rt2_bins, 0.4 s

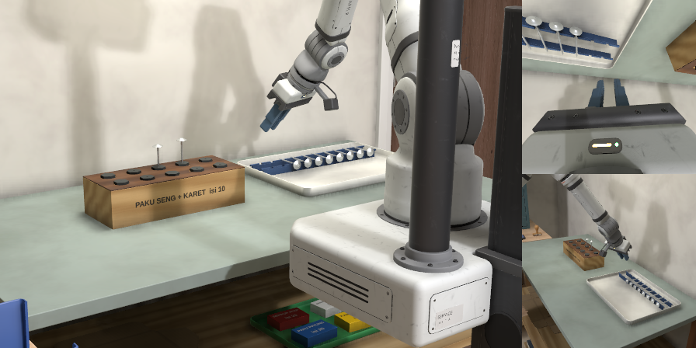R 688 -156 118, 58 21 -79, -35 94 0, 18. Base. Camera -813 948 506, 78 -56 -26, -58 -81 0

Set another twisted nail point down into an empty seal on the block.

0 133 97 114 134 113 73 213 128 128 128
